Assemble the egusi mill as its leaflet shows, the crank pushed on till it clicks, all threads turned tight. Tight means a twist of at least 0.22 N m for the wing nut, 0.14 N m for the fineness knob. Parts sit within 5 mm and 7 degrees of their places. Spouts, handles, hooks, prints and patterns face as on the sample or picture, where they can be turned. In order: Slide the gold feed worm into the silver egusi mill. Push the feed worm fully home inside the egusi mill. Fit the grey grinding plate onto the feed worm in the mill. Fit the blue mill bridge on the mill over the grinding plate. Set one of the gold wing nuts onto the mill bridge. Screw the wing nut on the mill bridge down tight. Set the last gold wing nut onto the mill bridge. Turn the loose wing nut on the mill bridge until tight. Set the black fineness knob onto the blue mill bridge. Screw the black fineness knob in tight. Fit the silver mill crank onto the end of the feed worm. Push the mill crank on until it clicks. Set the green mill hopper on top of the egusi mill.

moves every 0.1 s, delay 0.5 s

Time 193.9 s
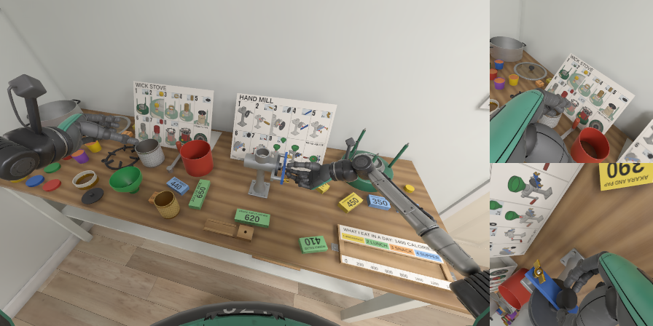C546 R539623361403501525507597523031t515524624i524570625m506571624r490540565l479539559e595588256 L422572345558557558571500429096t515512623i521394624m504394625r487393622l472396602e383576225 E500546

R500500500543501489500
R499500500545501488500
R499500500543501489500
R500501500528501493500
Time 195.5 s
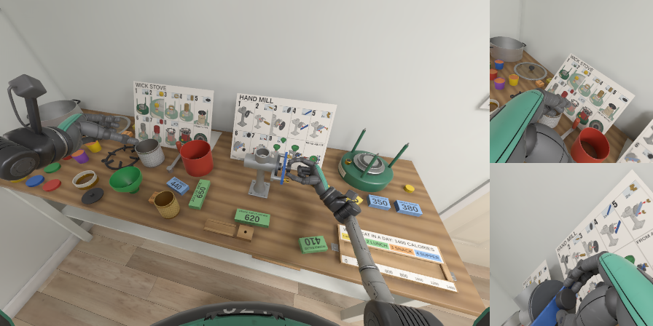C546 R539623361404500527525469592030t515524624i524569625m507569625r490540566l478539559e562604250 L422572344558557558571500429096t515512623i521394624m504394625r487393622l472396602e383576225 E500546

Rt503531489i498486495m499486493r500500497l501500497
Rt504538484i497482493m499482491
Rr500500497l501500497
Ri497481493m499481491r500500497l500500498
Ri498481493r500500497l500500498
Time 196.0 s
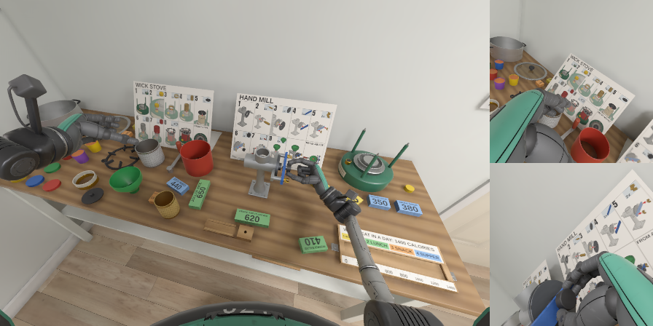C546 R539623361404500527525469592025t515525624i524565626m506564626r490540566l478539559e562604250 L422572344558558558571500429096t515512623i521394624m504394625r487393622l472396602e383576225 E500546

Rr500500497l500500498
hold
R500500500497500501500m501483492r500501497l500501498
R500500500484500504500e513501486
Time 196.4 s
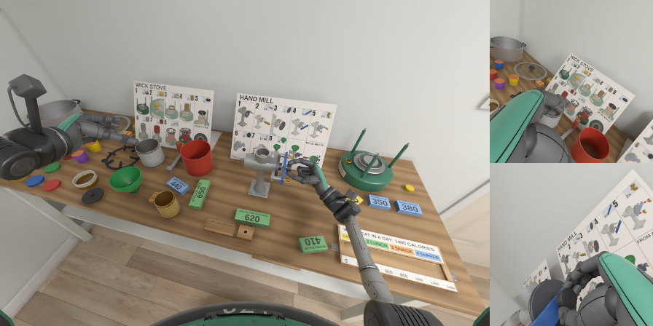C546 R539623361404500526525469592020t514529624i523565625m506563625r490540563l479539556e562604250 L422572345558557558571500429096t515512623i521394624m504394625r487393622l472396602e383576225 E500546

R500499500471500507500
R500499499464500510500r499501499l500501498
R500500500463500511500
R500500500462499511500
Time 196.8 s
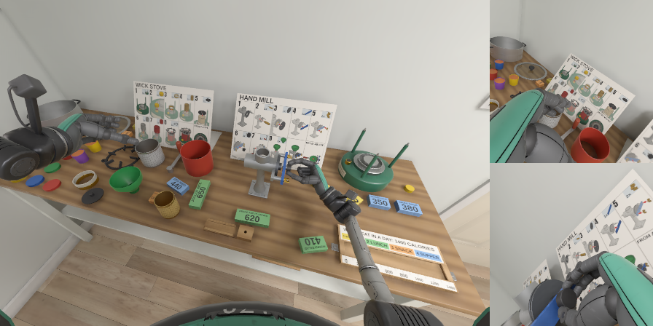C546 R539623361404500526525469592020t515529624i524564625m504562625r491540559l479540554e562604250 L422572345558557558571500429096t515512623i521394624m504394625r487393622l472396602e383576225 E500546

R500499500462499510500t505536484r500501499
R499500500462500510500
R499500500462500511500
R500500500461500511500
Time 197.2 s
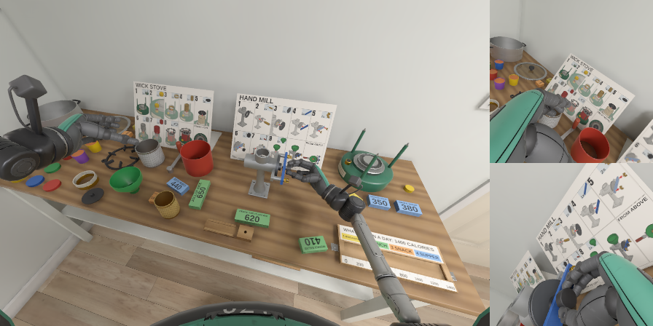C546 R539623361404500526526509596020t514529624i524564625m505563625r490541557l478541552e570604243 L422572345558557558571500429096t515512623i521394624m504394625r487393622l472396602e383576225 E500546

R500500500461499510500
R500500500461499510500e512481527
R500501500462500510500
R500501500462500510500
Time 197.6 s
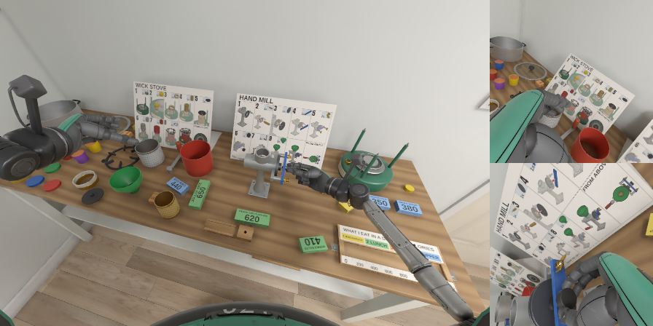C546 R539623361403500526522552582020t514528624i524564625m505563625r490542556l478541551e589596244 L422572345558557558571500429096t515512623i521394624m504394625r487393622l472396602e383576225 E500546

R499501500462499510500
R499501500462499511500
R499501500465499510500
R499500500478500506500
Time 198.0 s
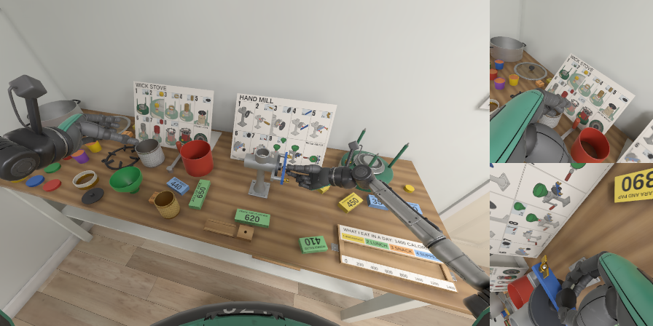C546 R539623361403500526510592538020t515528624i524564625m506563625r490542556l478541551e598588254 L422572345558557558571500429096t515512623i521394624m504394625r487393622l472396602e383576225 E500546

R499500500491500502500
hold
Rt507537483r500501499
Rt507535484m500484493
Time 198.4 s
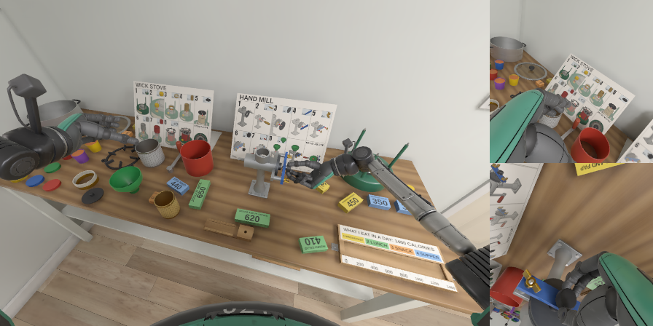C546 R539622361404500526496599488020t514528624i524563625m506562625r490542556l478541551e595583265 L422571345558557558571500429096t515512623i521394624m504394625r487393622l472396602e383576225 E500546

Rt503518495i498492497m500492497
Rt499500500i500501500m499500500r500499500
Rt500499500m499501500
Rt500499500i500502500m500502500
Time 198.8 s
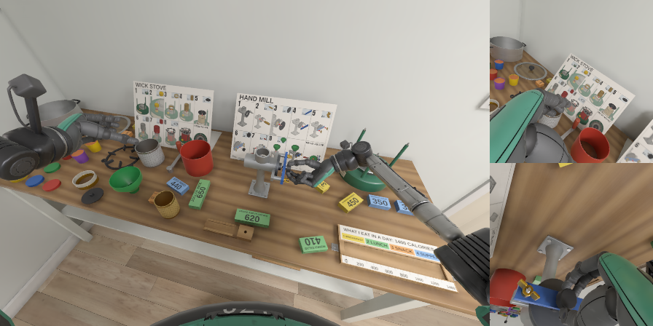C546 R539622361404500526493597475020t513528624i525563625m506563625r490542556l478541551e593582270 L422571345558557558571500429096t515512623i521394624m504394625r487393622l472396602e383576225 E500546

R499500500t500499500i500502500m500502500
Rt500498500i500503500m500503500
Rt501494499i500507500m500507500r500500503l500500503
Rt502495499i499505500m501506500r500499503l500499503
Rt502498500i499504500r500499507l501498506
Rm501502500l500499504
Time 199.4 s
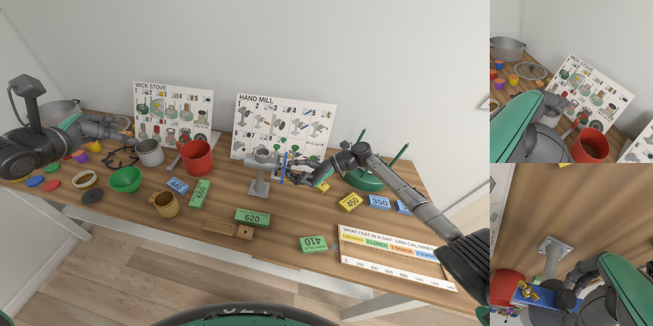C546 R539623361404500526493597475025t513525624i525565625m505564625r490542556l478541551e593582270 L422571344558558558571500429096t515512623i521394624m504394625r487393622l472396602e383576225 E500546

Rr500500503l500500503
Rt501501500r500500502l500500502
Rr500500502
hold
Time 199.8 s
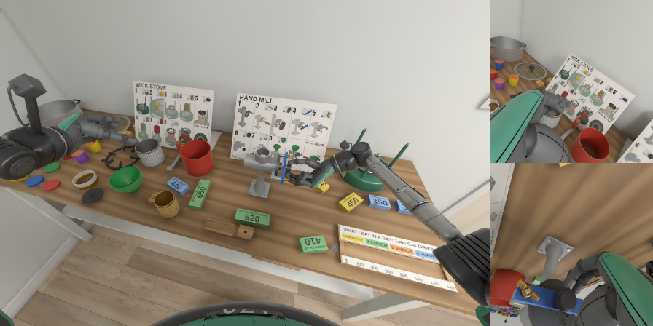C546 R539623361404500526493597475033t513521624i525570625m505569625r490542557l478541552e593582270 L422571345558557558571500429096t515512623i521394624m504394625r487393622l472396602e383576225 E500546

Rr500500502l501500501
R501500500504500499500t500499500i500501500l501500501
R501500500521500495500t500506499i500498500m500497499r500499500
R500500499538500490500t500501500i500500501m500499500r500500501
R500500499548501487500t500508499i500497500m500496499r500500499
R500499499550501487500t500498501i500501500m500501501r500500501
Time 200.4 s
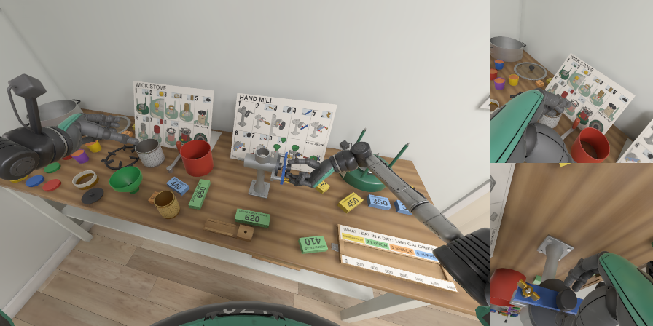C546 R539623361404500526493597475036t515521624i524572625m506572625r490541565l478540558e592582270 L422571345558557558571500429096t515512623i521394624m504394625r487393622l472396602e383576225 E500546

R501499499551501487500e502515463
R501500499550501487500i500501500
R500499500547501487500m500501500
R500500501544501488500e460533475
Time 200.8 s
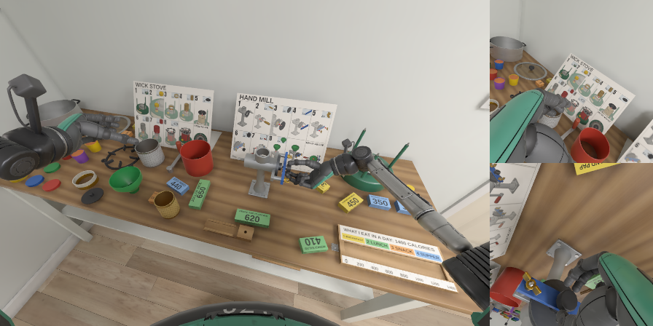C546 R539623361403500526500600500033t515523624i524571625m506571625r490540566l479539559e596584264 L422572344558558558571500429096t515512623i521394624m504394625r487393622l472396602e383576225 E500546

R501500501543501489500
R501501500542501489500
R500500500543501489500
R500500500545501488500
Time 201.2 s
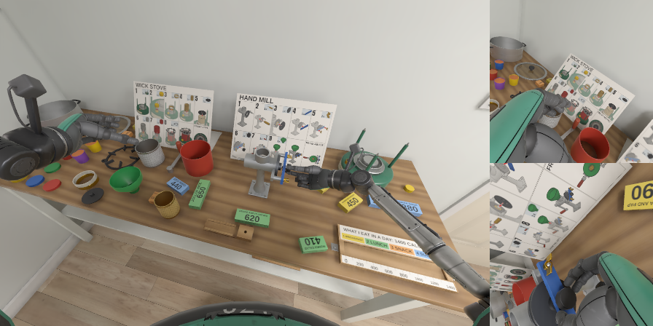C546 R539623361403500526517576563035t515522624i524572625m506571625r490540566l479540559e597590250 L422572345558557558571500429096t515512623i521394624m504394625r487393622l472396602e383576225 E500546

R499500500542501489500
R499500501527501493500
R499500501511500497500
hold
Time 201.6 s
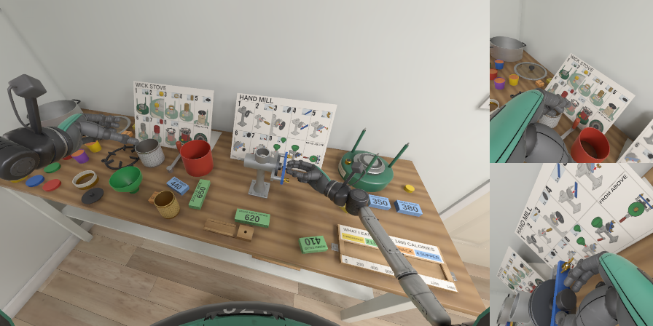C546 R539622361403500525525524594035t515521625i524572625m506572625r490540567l479540559e579602242 L422572345558557558571500429096t515512623i521394624m504394625r487393622l472396602e383576225 E500546

hold
Rt500502500m500500501
Rt500506500i500496500m500496500
Rm500495500
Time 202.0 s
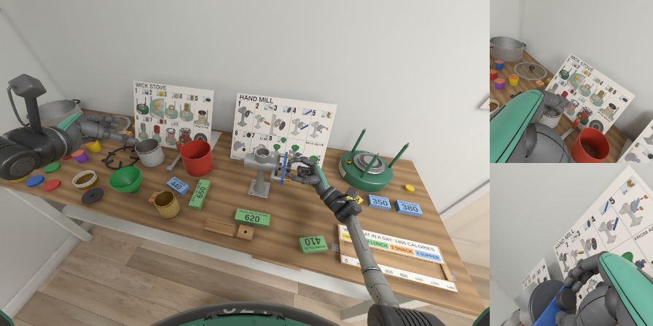C546 R539623361404500526525471592035t515521625i524572625m506571625r490540567l479540559e563604249 L422572344558557558571500429096t515512623i521394624m504394625r487393622l472396602e383576225 E500546

Rt500505500i500496500m500495500
Rt500500499i500496500m500495500
Ri500496500m500495500
Ri500496500m500499500
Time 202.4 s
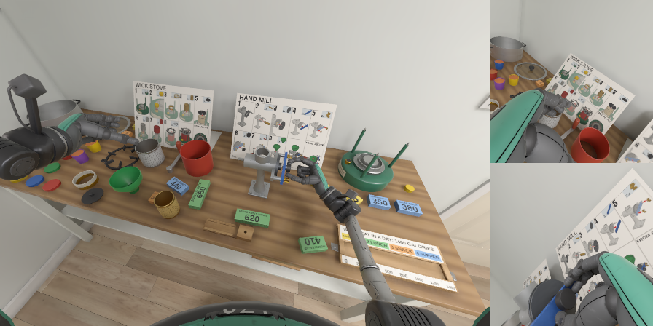C546 R539623361403500526525470592035t515522625i524572625m506571625r490540567l479540559e563604250 L422571345558557558571500429096t515512623i521394624m504394625r487393622l472396602e382576225 E500546

Rt500502500i500499500m500498499
R500500499t501518496i499493498m500492496r500500498l500500499
Rt503529491i498488496m500486494r500500497l500500497
hold
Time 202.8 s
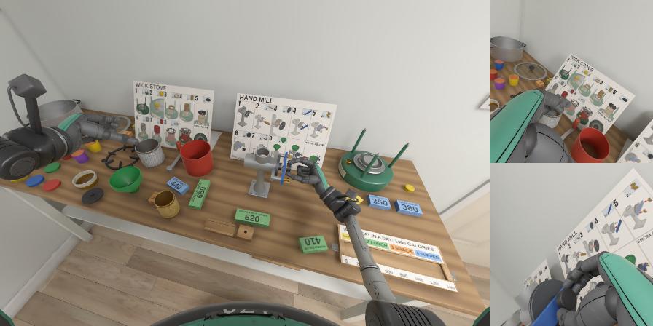C546 R539623361403500526525470592025t515526625i524567625m506566626r490540567l479540559e563604250 L422572345558557558571500429096t515512623i521394624m504394625r487393622l472396602e383576225 E500546

Ri498486495m499486494r500500497
Rr500500497l501501498
Rt502526491l501501498
Ri498487496r500500497l500501498
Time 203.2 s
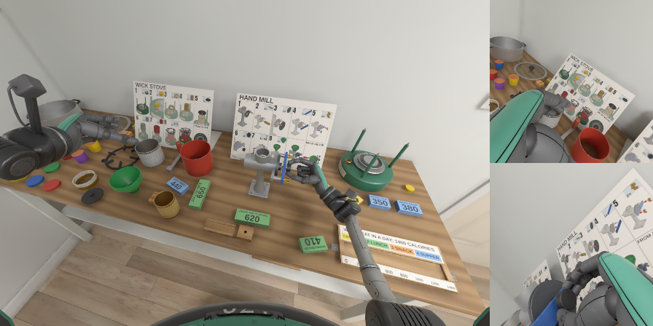C546 R539623361403500526525470592023t515526624i524565625m506564625r490540566l479540559e563604250 L422572344558557558571500429096t515512623i521394624m504394625r487393622l472396602e383576225 E500546

hold
R501500500496500501500r500500497l500500498e506500496
R501500500483500505500e517500485
R500500500470500508500m500487495r500501498l500501498
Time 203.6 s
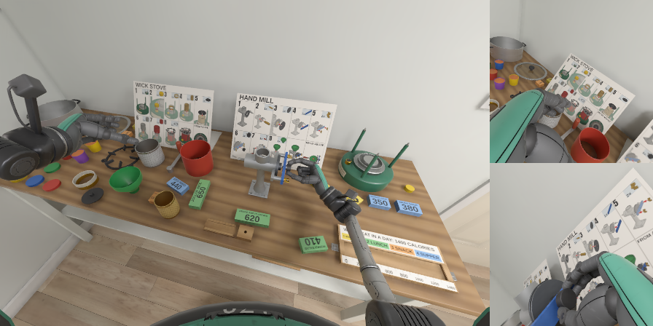C546 R539623361403500526525470592021t515528624i524564625m505563625r490540561l479540555e563604250 L422572344558557558571500429096t515512623i521394624m504394625r487393622l472396602e383576225 E500546

R500500499463500510500t505528490
R500501500462500510500t507531488i497485495m500484493r499501499l500501499
R500501500462499510500t509535485i497484494m500481491r499501499
R500501499464499509500t511537483i497483493m499480490l500500499
R500502499472499507500r500501499
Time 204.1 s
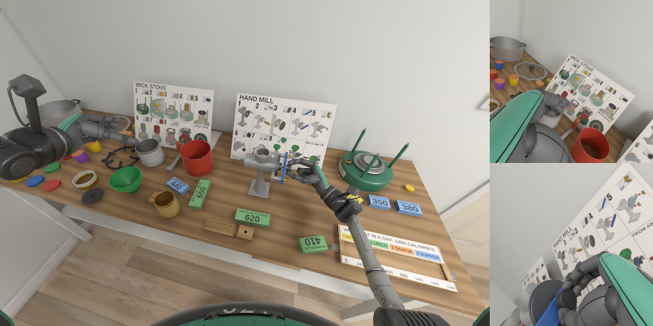C546 R539623361403500526525484595020t513528624i524564625m505563625r491540558l479541553e566604248 L422572345558557558571500429096t515512623i521394624m504394625r487393622l472396602e383576225 E500546

R500500500501500500500t514536484m497479490r500501499
Rt516536484r500502499
hold
Rt514536483i496482493m502482491
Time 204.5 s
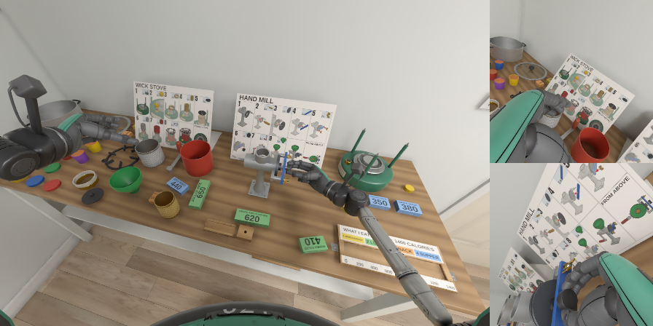C546 R539622361403500526524535590019t509529623i524562625m508564626r490541557l478542552e582600243 L422572345558557558571500429096t515512623i521394624m504394625r487393622l472396602e383576225 E500546

hold
hold
R500498501496500501500
R500498501490500503500
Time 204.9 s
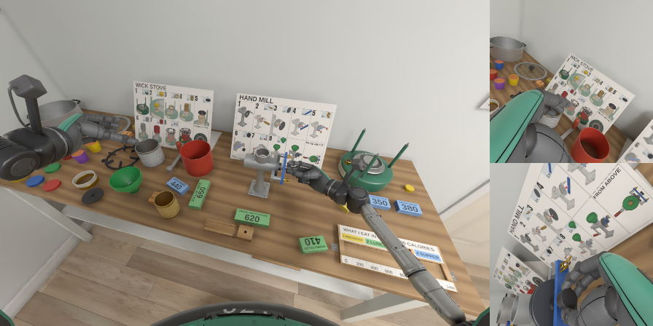C546 R539622361403500526524539589018t510529623i525563625m503562625r490543556l478542551e587598244 L422572345558557558571500429096t515512623i521394624m504394625r487393622l472396602e383576225 E500546

R500498501486500504500t514536483i494481492
R500498501484500504500
R500499501488500503500
Rt519536483m499480491
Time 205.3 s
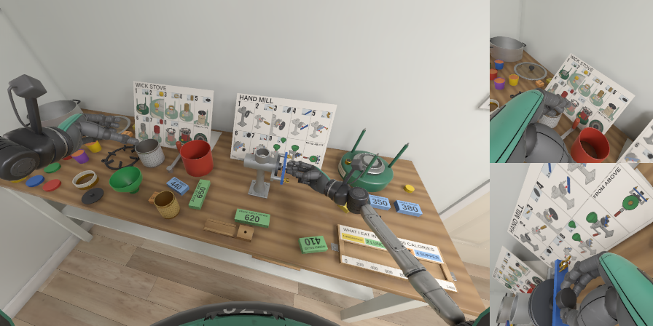C546 R539623361403500526524540589018t512529624i526563625m506562625r490543556l478542551e587598243 L422572345558557558571500429096t515512623i521394624m504394625r487393622l472396602e383576225 E500546

hold
Rt521537482
hold
Rt515525491i497487495m499487494
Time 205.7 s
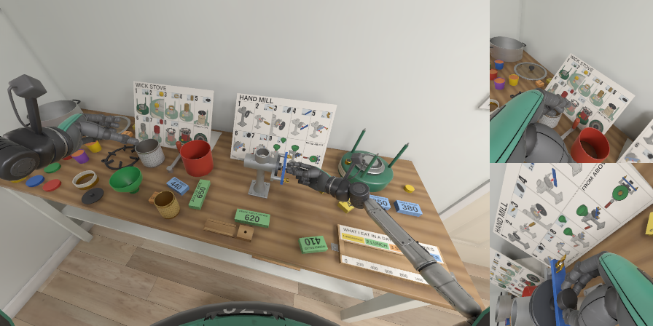C546 R539623361403500526522556580018t508530623i525563625m506563625r490543556l478542551e592594246 L422572345558557558571500429096t515512623i521394624m504394625r487393622l472396602e383576225 E500546

Rt504506499i499497499m500497499
Rt500499500i500501500m500501500
Rt501499500i500502500m500501500
Rt501499500i500502500m500502500
Rt502498500i500502500m500502500
Rt504493500i500507500m500507500r500499502l500499501
Rt507492501i499508501m500508500r500496504l501497503
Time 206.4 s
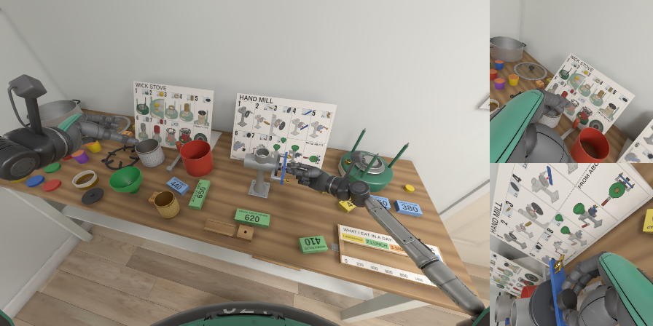C546 R539623361403500526521557579020t507528623i525563625m506564625r490543556l478542551e594593246 L422572345558557558571500429096t515512623i521394624m504394625r487393622l472396602e383576225 E500546

Rt506495501i499505501m500505500r500499505l501498505
Rt504499501r500499503
Rm500499500r500501505l500500502
Rt501502500l500500503
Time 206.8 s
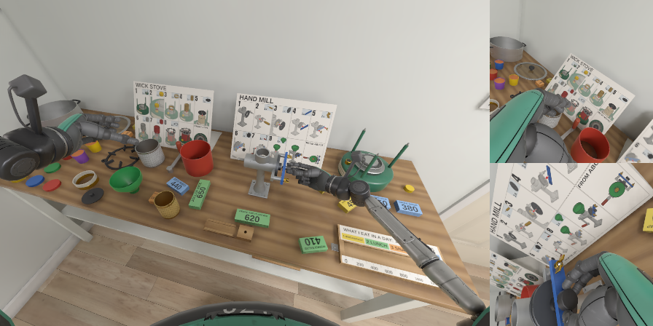C546 R539622361403500526521558579024t507526623i525565625m506566625r490543556l478542551e594593246 L422572345558557558571500429096t515512623i521394624m504394625r487393622l472396602e383576225 E500546

hold
Rr500500502l500500503
hold
Rr500499501
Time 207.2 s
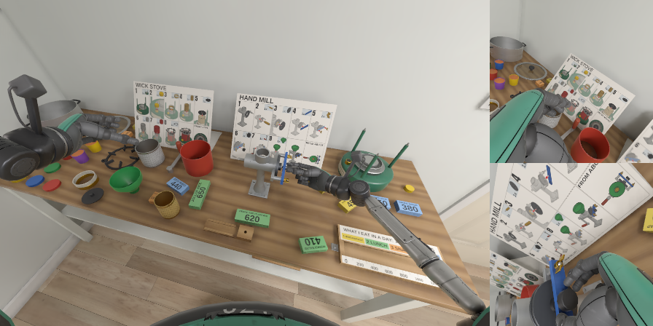C546 R539622361403500526521558579038t514520624i524572626m506573625r490541561l479539555e594593246 L422572345558557558571500429096t515512623i521394624m504394625r487393622l472396602e383576225 E500546

R506500498r500499501l501500501
R514500496
R526496493500500499500
R535491490500501497500
R538481488502503492500
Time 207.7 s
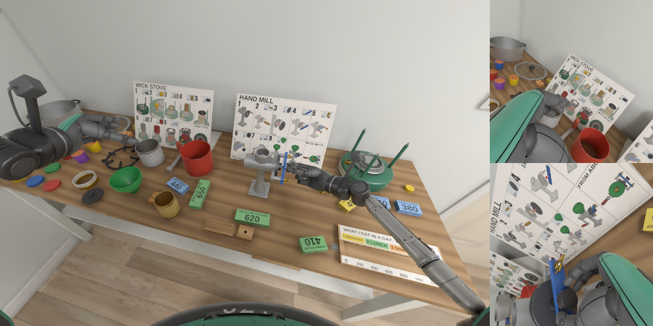C546 R539622361403500526521558579036t515521624i524572626m506572625r490541565l478539559e594593246 L422572345558557558571500429096t515512623i521394624m504394625r487393622l472396602e383576225 E500546

R534470486504505486500
R527461487505506483500
R520458488505506482500
R515459489505506483500
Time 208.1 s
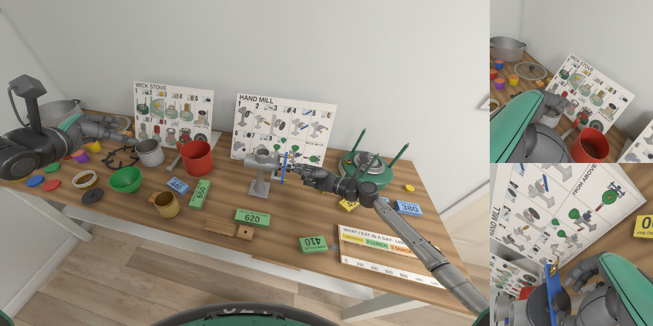C546 R546622359404501526522558578036t515521624i524572626m506572625r490540566l479539560e596592244 L422572344558557558571500429096t515512623i521394624m504394625r487393622l472396602e383576225 E500546

R513459490505506483500
R512459490505506483500
R513458491505507482500
R514459490505507482500
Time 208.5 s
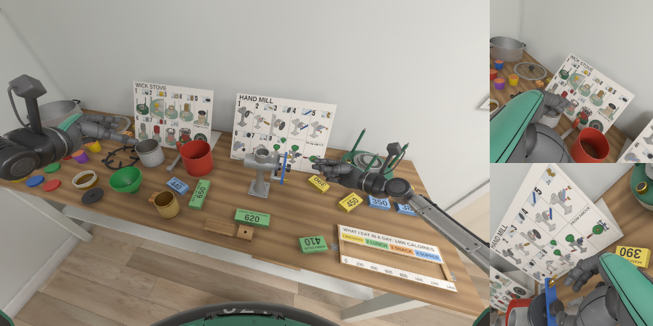C546 R558610354407518533538548579036t515521624i524572626m506572625r490540566l479539560e610580237 L422572345558557558571500429096t515512623i521394624m504394625r487393622l472396602e382576225 E500546

R516459490505507482500
R515462491505506483500
R514465492504506484500
R512472494503505487500
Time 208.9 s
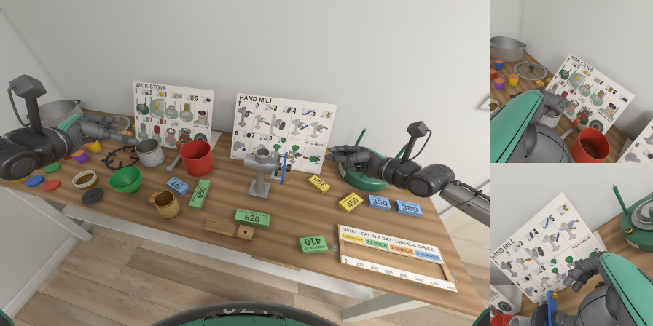C546 R564594350417537543554531578036t515521624i524572626m506572625r490540566l479539560e620564232 L422572344558557558571500429096t515512623i521394624m504394625r487393622l472396602e383576225 E500546

R509478495503504490500
R505487497
R502495499501501498500
hold
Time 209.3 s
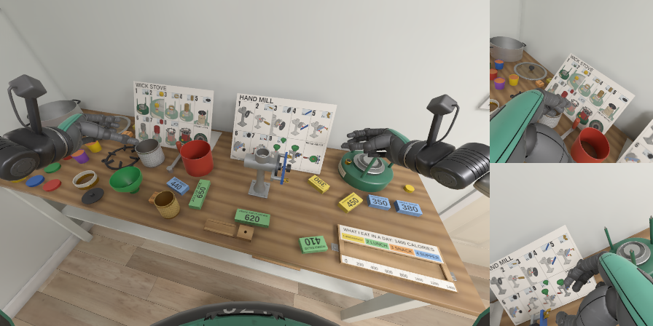C546 R570579347432552552566511574036t515521624i524572626m506572625r490540566l479539560e621562226 L422572345558557558571500429096t515512623i521394624m504394625r487393622l472396602e383576225 E500546

hold
hold
hold
Li499500500m500510500r500504501
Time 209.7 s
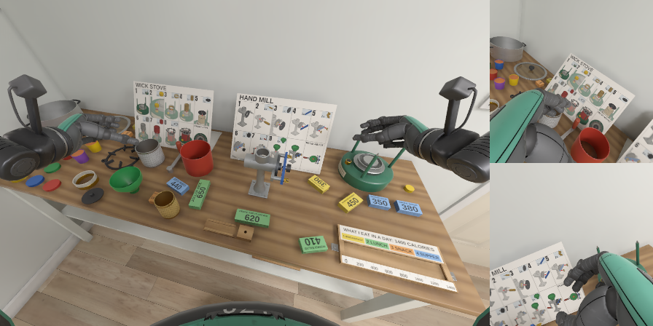C546 R573571345441557557570501571036t515521624i524572626m506572625r490540566l479539560e621562225 L422572345558557558571500429096t515512623i521394624m504394625r487393622l472396602e383576225 E500546

Li497500500m500534493r500524499l501512505
Li495500500m501555471r501558481l504543504
Li495500500m502549457r502560455l507563481
Lm502527461r503538450l506550456
Lm501508480l503522459
Lm501503492r501501489l501502475
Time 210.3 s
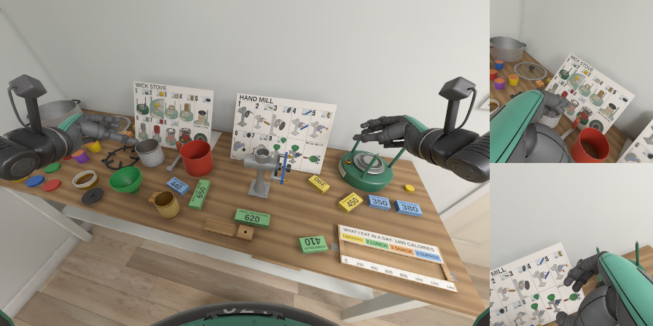C546 R573572345442557557570500571036t515521624i524572626m506572625r490540566l479539560e621562225 L422572345558557558571500429096t515512623i521394624m504396625r487394622l472396602e383576225 E500546

Lm500500495r500500498l500500494
Lr500499496l500499496
Ll500499497 B501504497
B504514491
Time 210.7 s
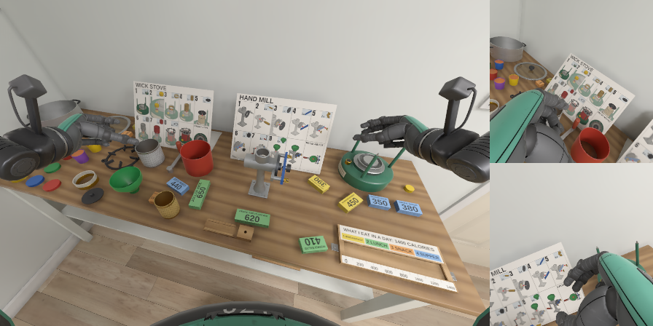C546 R573572345442557557570500571036t515521624i524572626m506572625r490540566l479539560e621562225 L422572345558557558571500429072t515512623i515395624m506455585r489460582l478460586e383576225 E500546

B509527483
B513540475
B516550468
B519558462
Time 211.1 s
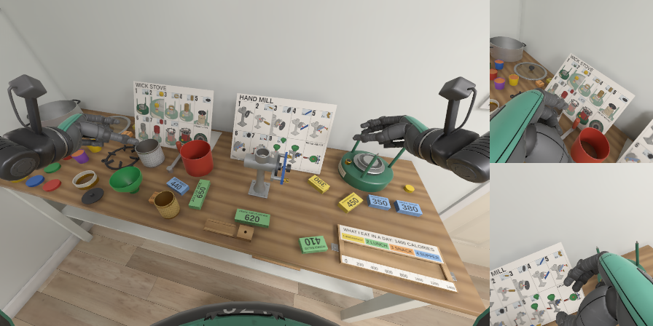C546 R573572345442557557570500571036t515521624i524572626m506572625r490540566l479539560e621562225 L422572345558557558571500429072t515512623i515395624m506456575r490460568l479461561e383576225 E500546

B521563459
B522564458
B521563459
B520558461
